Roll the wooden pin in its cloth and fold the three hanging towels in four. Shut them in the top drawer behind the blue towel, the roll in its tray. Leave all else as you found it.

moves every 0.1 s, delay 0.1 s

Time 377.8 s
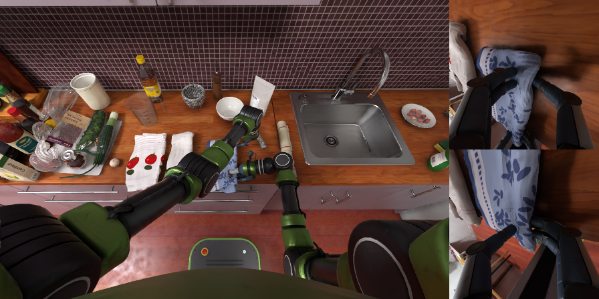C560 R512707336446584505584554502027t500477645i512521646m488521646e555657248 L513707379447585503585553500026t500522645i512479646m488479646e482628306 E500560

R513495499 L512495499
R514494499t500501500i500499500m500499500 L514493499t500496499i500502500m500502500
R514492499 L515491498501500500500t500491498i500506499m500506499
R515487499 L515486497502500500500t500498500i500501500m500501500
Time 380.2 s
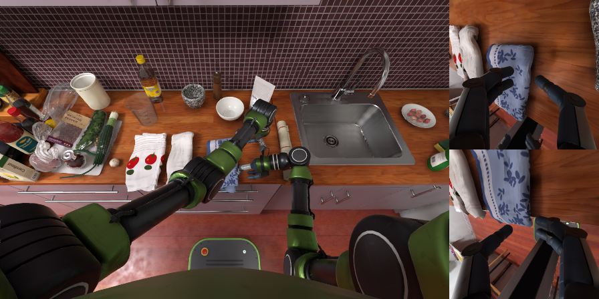C560 R524694335448585505585552502042t500470645i512529647m488529647e555657247 L522694376446584509584554501037t500528645i512474647m488474647e484630302 E500560

R533483520499501489500 L468477481508516509500
R534484521499501488500 L466477480508516509500
R535486522499501488500 L465479480508517510500
R533489522499501488500 L465481480508517510500
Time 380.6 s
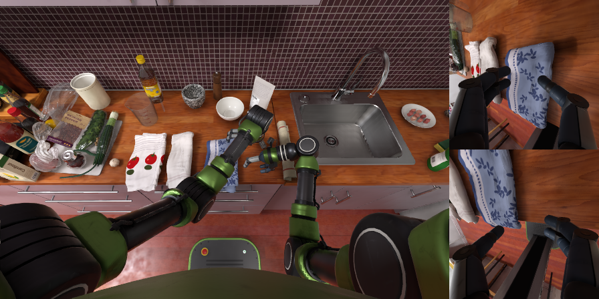C560 R535690341458591504591542500067t500457645i512541647m488541647e556657255 L512687372442577526578561492044t500531645i512470647m488470647e477641291 E500560

R529493520499501490500 L467485482508517510500
R523496517499501492500 L469489483508516510500
R519498514500501493500 L471492484508516510500
R518500513500500494500 L471495484508516510500
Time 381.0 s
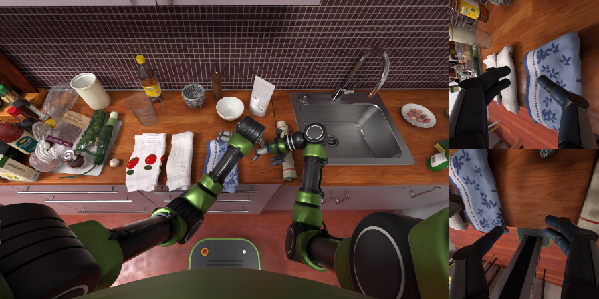C560 R545687348469595503595531499067t500457645i512542647m488542647e559656264 L501681366442568545569571483044t500531645i512470647m488470647e468649278 E500560

R517501514500500494500 L471496485508517510500
R517503514499500494500 L471497485509517510500
R517503515499501494500 L471498485509517510500
R517504515500501494500 L470499485509517510500
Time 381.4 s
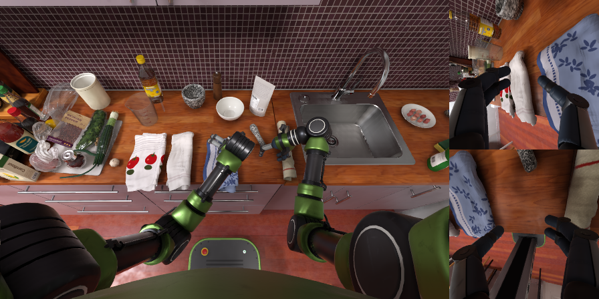C560 R552688353475597503597525498067t500457645i512542647m488542647e561654269 L491680362445556562557579478044t500531645i512470647m488470647e458654266 E500560

R517504515500501494500 L470499485508517510500
R516505514500501494500 L470499485508517510500
R517505514500500494500 L470499484508517510500
R517505514500500494500 L470499484509517509500
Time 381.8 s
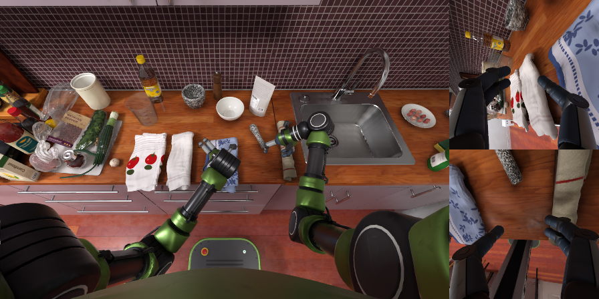C560 R558689359482598502598518497067t500457645i512542647m488542647e563653275 L482679358454544577542587476044t500531645i512470647m488470647e447657253 E500560

R517505515500500494500 L470498485509517509500
R517505515500501494500 L470498485509516509500
R517505515500501494500 L470499485508516510500
R517505515499501494500 L470499485508517510500
